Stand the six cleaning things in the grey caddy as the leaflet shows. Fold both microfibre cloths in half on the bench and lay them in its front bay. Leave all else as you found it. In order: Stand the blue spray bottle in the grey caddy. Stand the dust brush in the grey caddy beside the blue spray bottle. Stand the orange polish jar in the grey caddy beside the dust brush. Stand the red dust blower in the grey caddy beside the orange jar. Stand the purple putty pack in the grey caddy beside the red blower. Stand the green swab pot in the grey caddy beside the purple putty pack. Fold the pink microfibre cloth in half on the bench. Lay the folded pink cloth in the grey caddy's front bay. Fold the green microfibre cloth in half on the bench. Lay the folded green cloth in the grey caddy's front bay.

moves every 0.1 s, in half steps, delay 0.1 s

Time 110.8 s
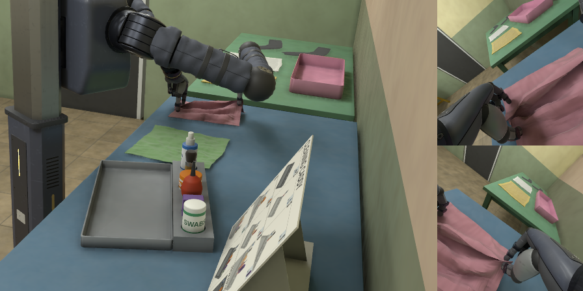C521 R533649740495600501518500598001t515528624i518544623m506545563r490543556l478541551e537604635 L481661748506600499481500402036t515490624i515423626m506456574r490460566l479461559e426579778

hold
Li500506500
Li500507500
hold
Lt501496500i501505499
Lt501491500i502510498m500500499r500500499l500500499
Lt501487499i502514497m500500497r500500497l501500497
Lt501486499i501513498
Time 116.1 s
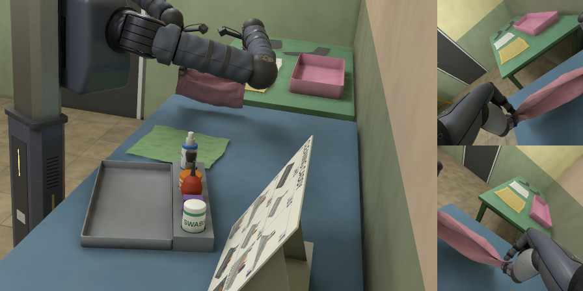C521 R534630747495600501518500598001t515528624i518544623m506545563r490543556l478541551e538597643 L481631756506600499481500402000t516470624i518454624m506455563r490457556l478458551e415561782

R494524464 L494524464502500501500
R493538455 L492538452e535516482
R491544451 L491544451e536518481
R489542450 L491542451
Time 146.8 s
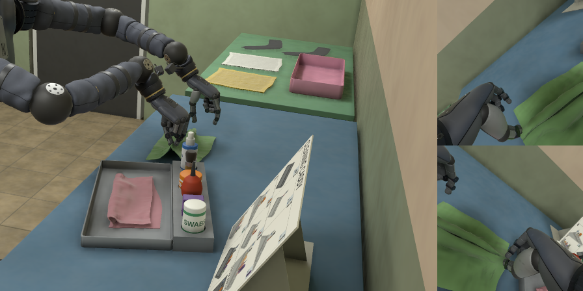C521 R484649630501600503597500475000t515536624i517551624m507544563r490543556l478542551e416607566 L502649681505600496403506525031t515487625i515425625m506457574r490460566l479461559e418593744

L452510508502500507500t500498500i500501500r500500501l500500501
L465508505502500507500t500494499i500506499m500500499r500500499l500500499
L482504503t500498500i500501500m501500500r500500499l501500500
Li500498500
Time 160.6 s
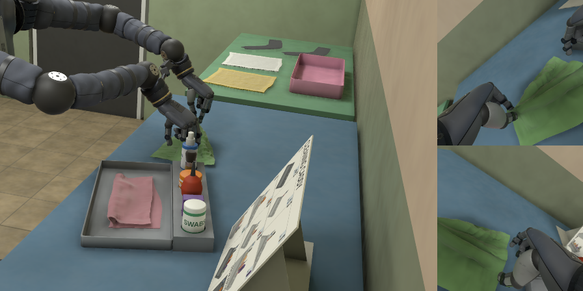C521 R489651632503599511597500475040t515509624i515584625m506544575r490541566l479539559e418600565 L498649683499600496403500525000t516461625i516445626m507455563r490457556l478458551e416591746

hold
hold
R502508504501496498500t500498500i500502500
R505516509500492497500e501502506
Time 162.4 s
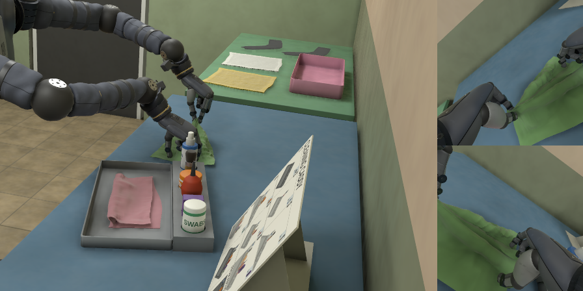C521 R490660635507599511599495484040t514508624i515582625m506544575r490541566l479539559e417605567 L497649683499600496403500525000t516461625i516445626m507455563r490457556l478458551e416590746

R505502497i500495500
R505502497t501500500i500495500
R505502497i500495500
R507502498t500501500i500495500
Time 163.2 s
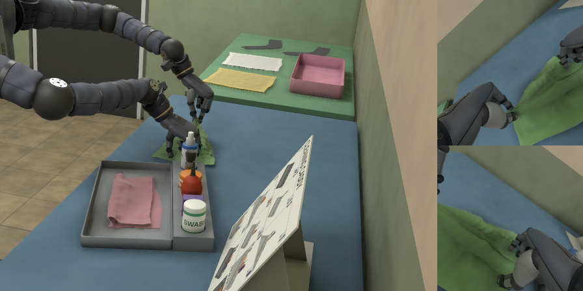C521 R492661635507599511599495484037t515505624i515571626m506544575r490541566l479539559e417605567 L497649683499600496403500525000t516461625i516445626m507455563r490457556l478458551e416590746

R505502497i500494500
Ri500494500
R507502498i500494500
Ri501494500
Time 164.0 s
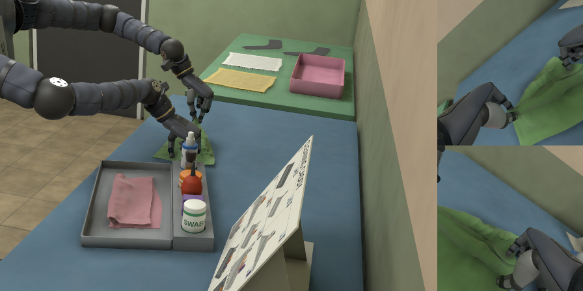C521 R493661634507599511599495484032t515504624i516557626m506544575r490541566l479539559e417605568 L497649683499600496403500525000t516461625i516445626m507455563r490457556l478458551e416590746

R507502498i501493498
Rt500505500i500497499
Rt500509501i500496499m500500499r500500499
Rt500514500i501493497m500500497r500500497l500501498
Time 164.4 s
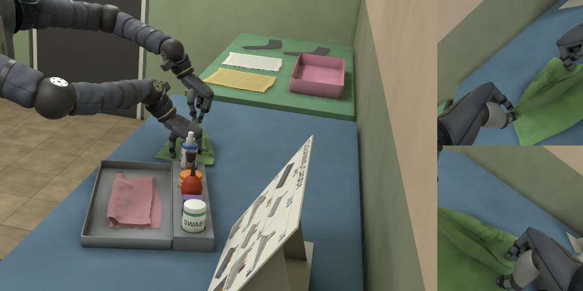C521 R494661634507599511599495484028t515504624i517550625m506544575r490541566l479539559e417605569 L497649683499600496403500525000t516461625i516445626m507455563r490457556l478458551e416590746

Rt501517500i502490496l501500497
Rt501516499i502491497m500500497r500500497l501501497
Rt500512499i501494498m500500497r500500497l501501498
Rt500510499i501495498m500500497l500500498
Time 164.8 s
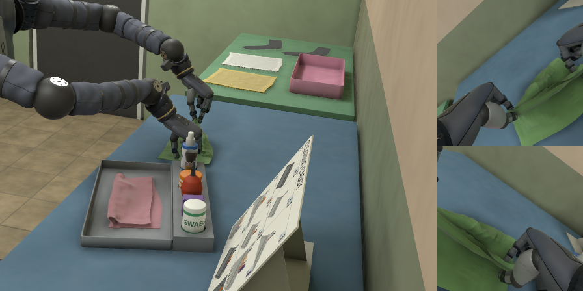C521 R494660634507599511599495484012t516516624i519541622m506544572r490541563l479539557e417605569 L497649683499600496403500525000t516461625i516445626m507455563r490457556l478458551e416590746

Rt500511498m500500497r500500497l500500498
Rt500511499m500500497l500500498
R501502498t500509499m500500497r499500497l500501498
Ri499499499m500500497l500501498
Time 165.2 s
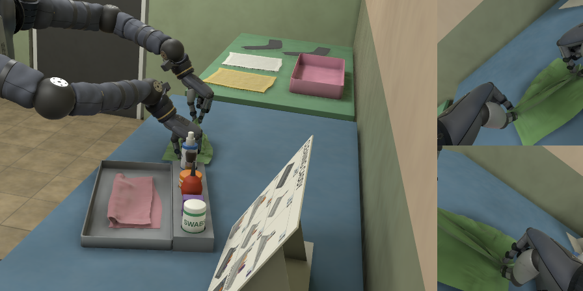C521 R494661634507599511599495484003t515523624i521538621m506544568r491540560l479540554e417605568 L498649683499600496403500525000t516461625i516445626m507455563r490457556l478458551e416590746

Rt500508498m500500497r500501498l500501498
Rr500501498
Rt500508499i499497499m500501498l500501499
Rr500501499
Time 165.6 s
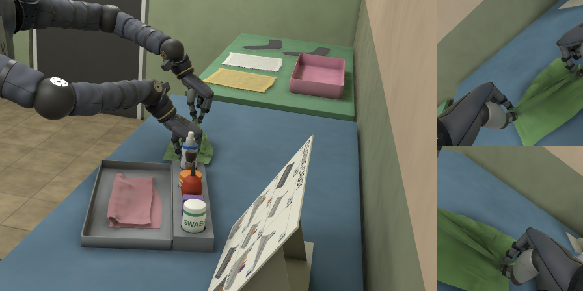C521 R494661634507599511599495484002t515525623i520540621m506544564r490541557l478541552e417605568 L498649683499600496403500525000t516461625i516445626m507455563r490457556l478458551e416590746

Ri500496498
Rt501508498r500502499
R500500500
R500492500 L500500500500498500500
R501478498499500502500 L500500500499494502500
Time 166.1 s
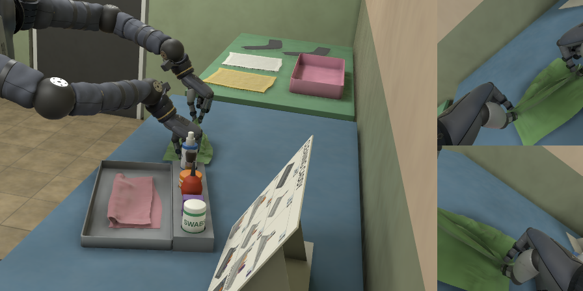C521 R494661634507599511599495484002t515525624i519540622m506545563r490543556l478542551e417605568 L498649683499600496403500525000t516461625i516445626m507455563r490457556l478458551e416590746

R497464497499498504500 L503498500496490502500
R493456496498496506500e506468487 L503498500494486501500
R492460494498496506500 L503500500494488501500
R492468494498496506500 L503500500497492500500
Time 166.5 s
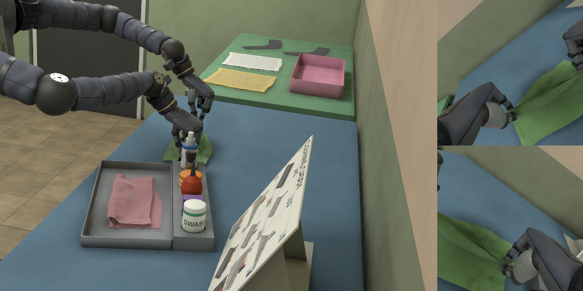C521 R493654633505599510599497485002t515525624i519540622m506545563r490543556l478542551e418601567 L498649683499600493402500518000t516461625i516445626m507455563r490457556l478458551e417591746

R495480496 L503500500498494499500
R497488497499498502500 L501500498500496500500
R498494499499500502500 L500500500499498502500
R498496499499500502500
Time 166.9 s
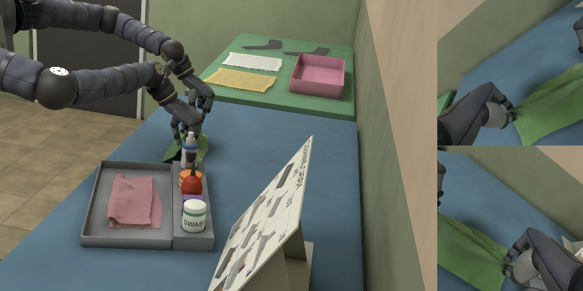C521 R492649632502600509599500487002t515525624i519540622m506545563r490543556l478542551e418598566 L499649683499600492401500513000t516461625i516445626m507455563r490457556l478458551e417591746

R500498500
hold
hold
hold
R504486498 L504486498
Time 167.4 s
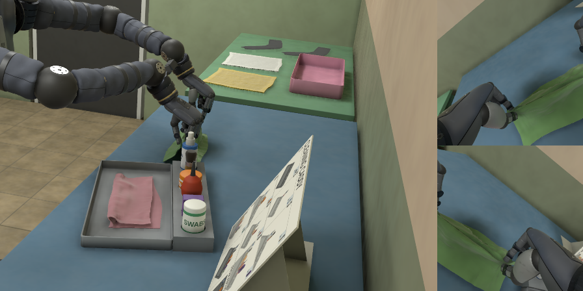C521 R492649632501600508599500487002t515525624i519540622m506545563r490543556l478542551e419597566 L499649683499600491401500513000t516461625i516445626m507455563r490457556l478458551e417591746

R511468499 L513470497
R521446496 L521446496
R527434496 L527430496
R527430496 L527428496
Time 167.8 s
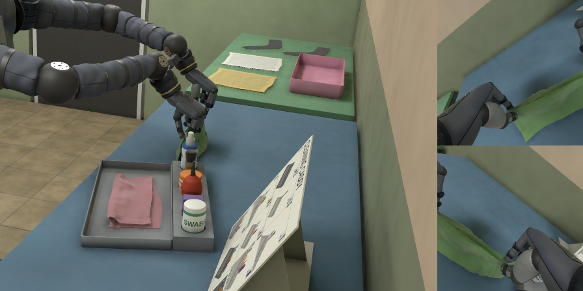C521 R495642632501600508599500487002t515525624i519540622m506545563r490543556l478542551e419594567 L501643682498600491401500513000t516461625i516445626m507455563r490457556l478458551e418589745

R521438496 L521438496
R501466498 L502466501
R480496502e499496486 L480496502
R463524504e495510475 L462524505
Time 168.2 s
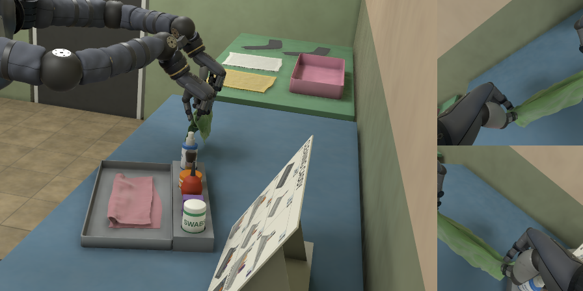C521 R498630632501600508599500487002t515525624i519540622m506545563r490543556l478542551e421588569 L505630682498600491401500513000t516461625i516445626m507455563r490457556l478458551e420586743

R454538506e493520474 L454538506
R451544506e492526475 L451544506
R451542506e491526477 L451542506
R451540506e491524480 L451540506
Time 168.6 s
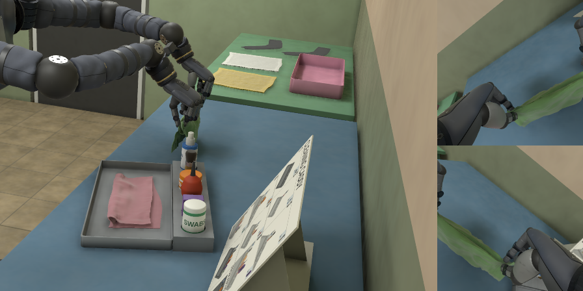C521 R489637633501600508599500487002t515525624i519540622m506545563r490543556l478542551e419592564 L496637683499600491401500513000t516461625i516445626m507455563r490457556l478458551e415588748

R451538506 L451538506
R454538506 L454538506
R457536506 L457536506
R459536505 L459534505
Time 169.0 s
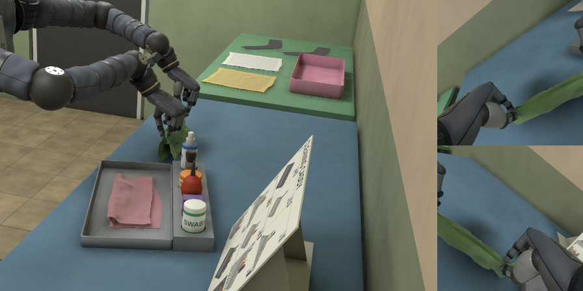C521 R479646634501600508599500487002t515525624i519540622m506545563r490543556l478542551e418597560 L485646684499600491401500513000t516461625i516445626m507455563r490457556l478458551e409590753

R462534505 L462536505
R465534505 L465536505
R469534503 L468534505e488498508
R472530503e495514496 L475530503e489500507
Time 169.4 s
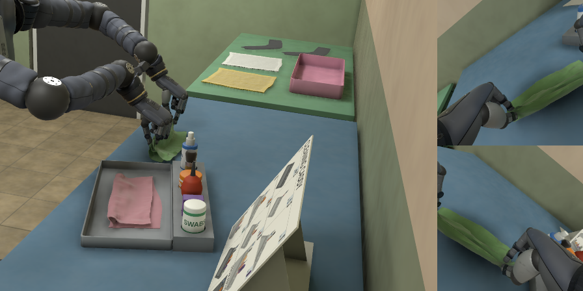C521 R471653635501600508599500487002t515525624i519540622m506545563r490543556l478542551e416602558 L477653686499600491401500513000t516461625i516445626m507455563r490457556l478458551e404591756

R479524504e497508497 L480522502e492504504
R489514501 L489514501
hold
L500500500
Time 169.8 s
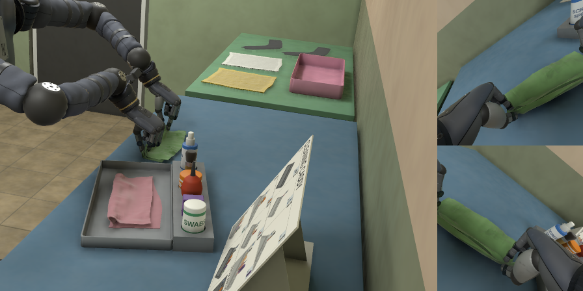C521 R466659636501600508599500487002t515525624i519540622m506545563r490543556l478542551e415605558 L473658686499600491401500513000t516461625i516445626m507455563r490457556l478458551e402591757

hold
R501496498 L500496500
R506484499 L504484501
R508466499 L510466498
R517438498 L518438497
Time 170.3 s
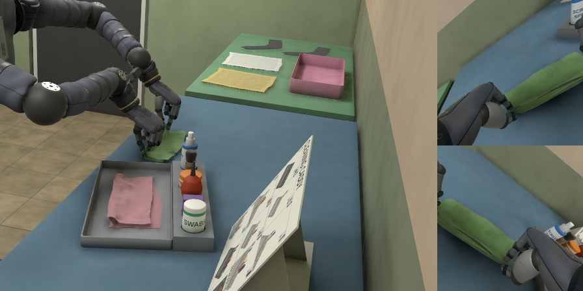C521 R467657636501600508599500487002t515525624i519540622m506545563r490543556l478542551e415604558 L473657686499600491401500513000t516461625i516445626m507455563r490457556l478458551e402591757

R524418496 L524416496
R527406496e513446500 L527406496
R525406492e511444499 L525406492
R524412473500498500500e504450483 L522412474500498500500
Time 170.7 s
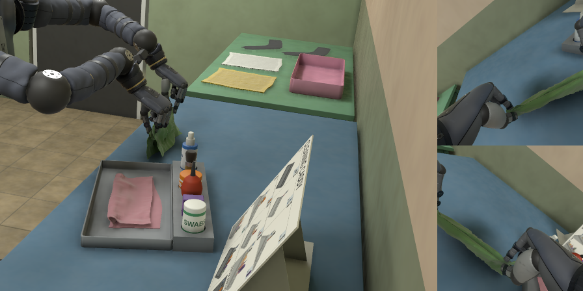C521 R471641635501600508599500487002t515525624i519540622m506545563r490543556l478542551e417596558 L478641685499600491401500513000t516461625i516445626m507455563r490457556l478458551e404587757

R523426449500496500500 L518426450500496500500
R518448424500496500500 L511448426500494500500
R514470408500496500500 L502470409502494501500
R509488401500494500500 L497486402501494498500e564498434
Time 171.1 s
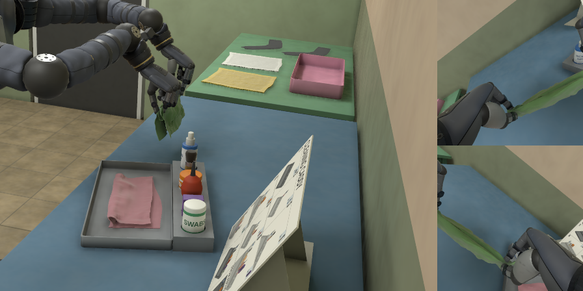C521 R476625625501600508599500489002t515525624i519540622m506545563r490543556l478542551e417587550 L482625676499600491401500511000t516461625i516445626m507455563r490457556l478458551e413584751

R506496401500492500500 L494496400501494498500e560498433
R503500402500494500500 L493500401500494500500e558496426
R504500400500494500500 L492502403500494500500
R504500400502494501500e450496431 L493498401500494500500
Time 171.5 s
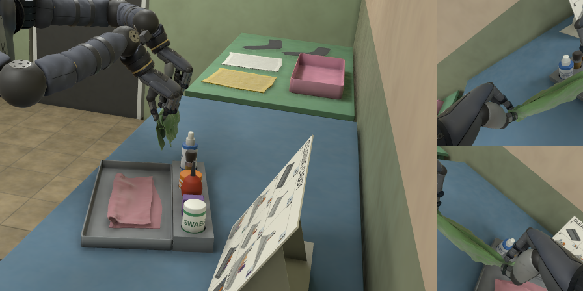C521 R478624604501600508600500494002t515525624i519540622m506545563r490543556l478542551e409587534 L481624654499600491400500506000t516461625i516445626m507455563r490457556l478458551e426584736

R504500400502494501500 L491500400500494500500
R504500400500494500500 L490500401500494500500
R503502402500494500500 L492500403498494499500
R503498402500494500500 L493500401498494499500e527496401
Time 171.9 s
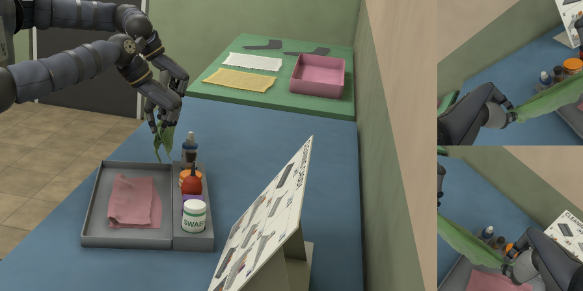C521 R479624582500600509600500499002t515525624i519540622m506545563r490543556l478542551e398587521 L479624633500600492400500502000t516461625i516445626m507455563r490457556l478458551e436584717

R504498400500494500500 L493500401500494500500e521492401
R506500401500494500500 L493498401500494500500e514494401
R505502403500494500500 L493500401500494500500e507498400
R505500403498494499500 L493500401498492499500e500498399
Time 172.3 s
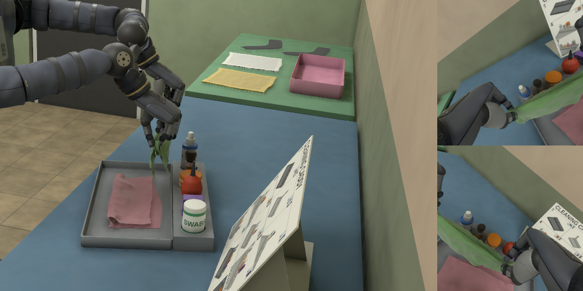C521 R480624561499600509600500503002t516525624i519541622m506545563r490543556l478542551e389587512 L478624612500600491400500497000t516461625i516445626m507455563r490457556l478458551e441583695

R506504407498494499500 L495504408498494499500e495498402
R517514426500494500500 L508514427500496500500
R526530452 L519528451500496500500
R522546479 L519548477
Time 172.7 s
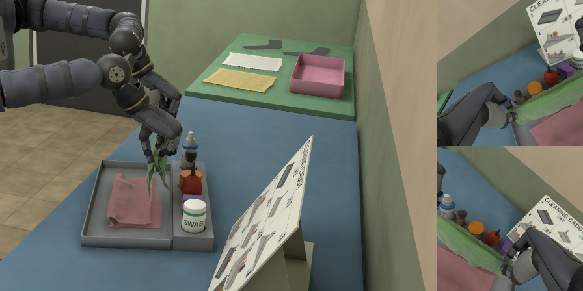C521 R482625541499600509600500508002t516525624i519541622m506545563r490543556l478542551e383587508 L478625592500600492400500493000t516461625i516445626m507455563r490457556l478458551e440583675

R508556496498500499500 L508558496500500497500
R484552500499500494500 L483554502499500494500
R463544498499500492500 L463542498499500492500
R448536494502500488500 L450534495500500487500e499514502
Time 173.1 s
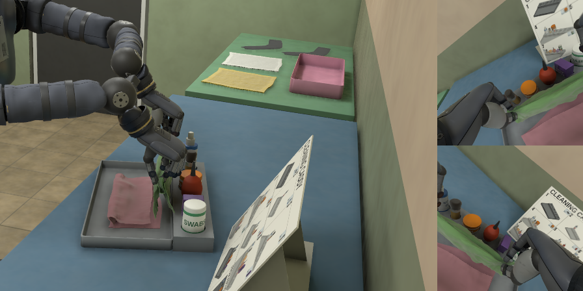C521 R484636539500600509600499509002t516525624i519541622m506545563r490543556l478542551e382592509 L479636589502600492400501491000t516461625i516445626m507455563r490457556l478458551e439589671

R447532495501500486500 L447530495501500486500
R447530495501500483500e433502471 L447532498501500486500
R448532497502500481500 L448534497501500483500
R451534496502500481500 L451534496502500478500
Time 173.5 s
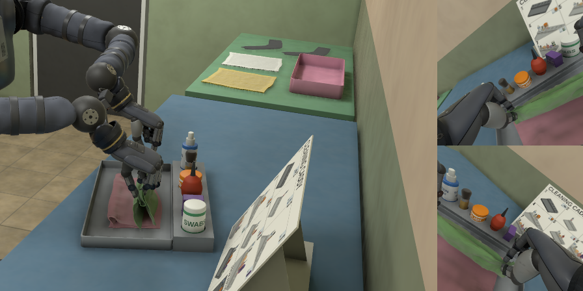C521 R473643537511599509599488508002t516525624i519541622m506545563r490543556l478542551e369594502 L469643588512599492401511492000t516461625i516445626m507455563r490457556l478458551e438593671

R453536498502500478500 L451534496502500478500
R458534497502500478500 L458534497502500481500e487536481
R466534498502500481500 L466534498502500481500e483548483
R476530498503500484500 L474530500501500483500e483546486
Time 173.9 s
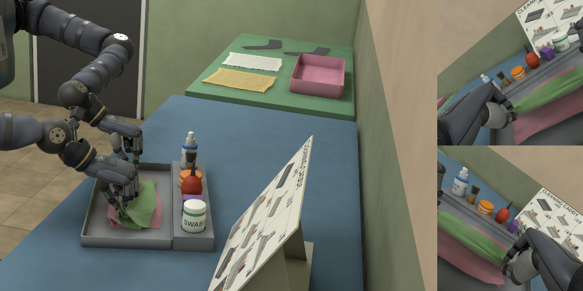C521 R463651537526596510596473508002t516526624i518541622m506545563r490543556l478542551e355596498 L459651587527596493404526492000t516461625i516445626m507455563r490457556l478458551e436599667

R480524499502500488500 L480524499500500487500e486532489
R487512500501500493500 L490514500501500493500e492516494
R496504499 Le497506497
hold
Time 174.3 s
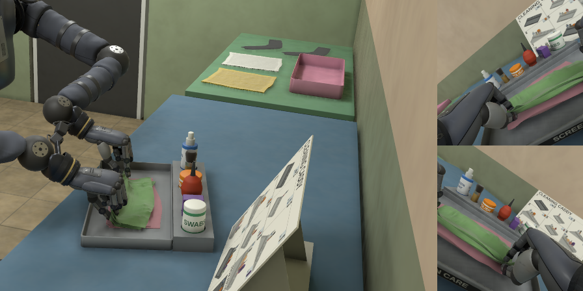C521 R459656536535593512593464508002t516526624i518541622m506545563r490543556l478542551e349598498 L455656587536593494407536492000t516461625i516445626m507455563r490457556l478458551e433606665

hold
hold
Le497508503
R500498500t500505499i499503501m500500502r500499502l500499501 L500498500t500492497i501509497m500500502r500501502l500501501
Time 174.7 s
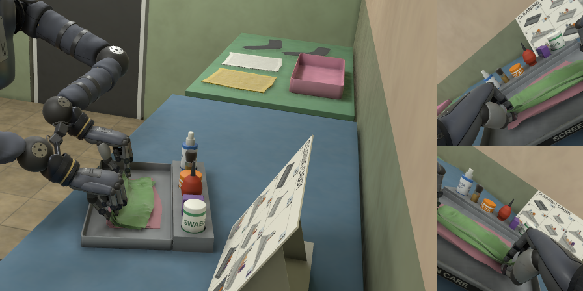C521 R460656536535593512593464508002t516526624i518541622m506545563r490543556l478542551e349598498 L455656587536593494407536492000t516461625i516445626m507455563r490457556l478458551e433606665

R499488502499500504500t500501500i498518504m500499507r500499503l501498505 L497488500499500504500t500505499i500495499m500501507r500502506l501502505e495518506
R497474500498500509500t500498501i497527504m500500508r500498508 L497474500499500507500t500514499i499484500m500501507l501502507e495518509
R496456499498500512500i497525502m500500506r500499505l501499506 L496458502500500510500t500516499i499483499r500501507l501501506e502502510
R494444501499500514500t500503501i499509500m500501503l500499504 L494444501499500514500t499502500i499497500m500500502e509482505
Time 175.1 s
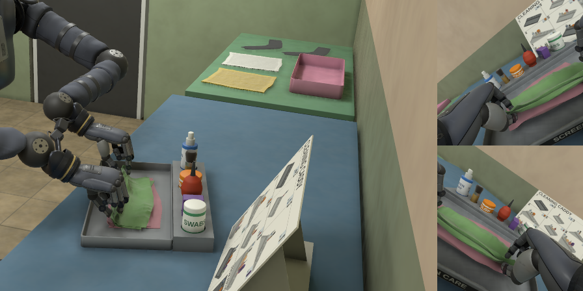C521 R459653536532594511594467508008t515526624i517556625m506544569r490542560l479540555e350596498 L455653587533594494406533492002t516466624i516441626m507456569r490459561l479461555e432609666

R494434501499500517500t499496500i499508500m500500502r500500502 L494434501499500517500t500503500i500498499m500500502r500501503l500500502
R497426500499500520500t500489500i500512500l500500502 L497426500499500520500t500509500i500492500
R500418500498500522500r500500502 L500418500498500522500t500514500i500487500m499500502r500500501l500500501e513460500
R500412503499498523500m500499501 L502414501498500522500m499500502e518434500
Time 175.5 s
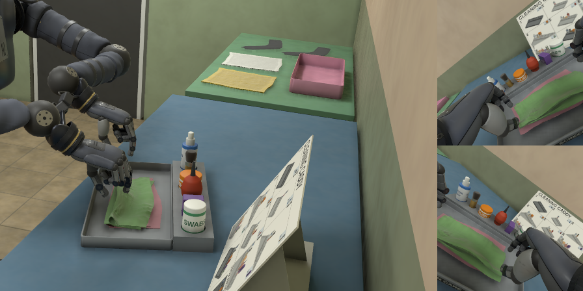C521 R458640536520597510597479508021t515522624i515572626m506544573r490541564l478539559e351590497 L453639587522597493403521492017t515475624i515431625m507456572r490460566l479461559e435605667

R502412501499500523500m500499502r500499501 L502414501499500523500m500500502e520416501
R502420501498500522500r500499501 L500418500498500522500e516412500
R502438501497500516500 L500438500499500517500m500500501e510426503
R500462500498500512500 L502460501500500510500e506446508
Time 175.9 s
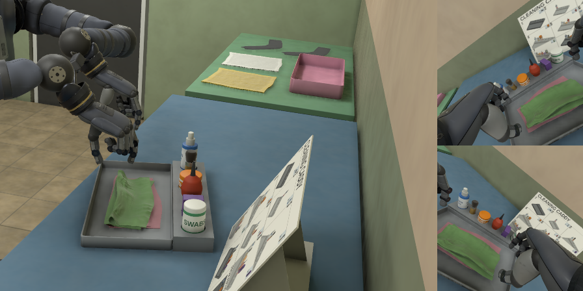C521 R457621536504599509600495508032t515514624i515579625m506543574r490540565l479539560e358586497 L453621587506599492400505492032t515486624i515421626m506456574r490460566l479461559e438588667

R500482500 L502482501499500504500e502474501
Le502490501
Re500502500
L500500500
